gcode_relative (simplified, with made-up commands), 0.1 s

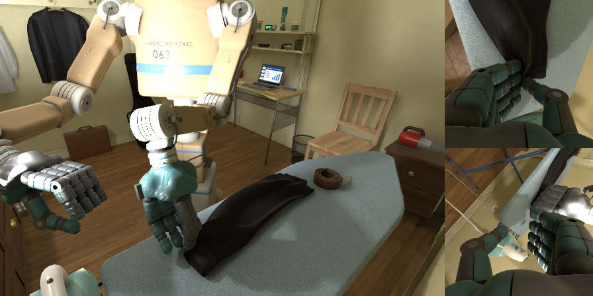R 654 -87 983, 12 81 -57, -23 59 78, 45, tips 0 -37 180, 43 33 183, 14 33 183, -14 33 183, -43 33 183. L 638 149 927, 23 24 -94, 67 66 33, 0, tips 0 19 179, 43 -6 183, 14 -6 183, -14 -6 183, -43 -6 183. Camera 1027 274 1359, -89 -9 -45, -11 99 1

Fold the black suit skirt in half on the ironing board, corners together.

T1 G91 G1 X0.0 Y0.0 Z0.0 A0.0 B0.0 C0.0 S44.0
T2 G91 G1 X2.3 Y2.4 Z9.4
